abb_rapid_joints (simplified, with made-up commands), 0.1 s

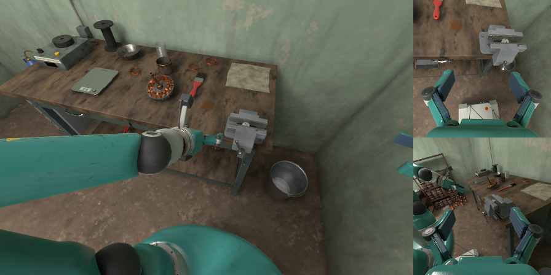R joints 44 12 97 61 101 67, 420 -321 308, 35 93 -7, 91 -36 -19, 96. L joints -30 -8 142 -83 24 90, 424 109 212, 74 -18 -64, -12 -98 15, 96. Torso joints 532. Camera 131 19 618, 56 15 -81, 26 -97 0
T_ROB_R: MoveAbsJ [44.0,12.0,96.8,61.0,101.4,67.4], v10, fine, tool0;
T_ROB_R: g_MoveTo 96.0;
T_ROB_L: MoveAbsJ [-29.6,-7.8,141.6,-82.8,24.3,90.2], v10, fine, tool0;
T_ROB_L: g_MoveTo 95.9;
Set_torso [531.5];

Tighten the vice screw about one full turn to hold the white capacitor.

Stop;
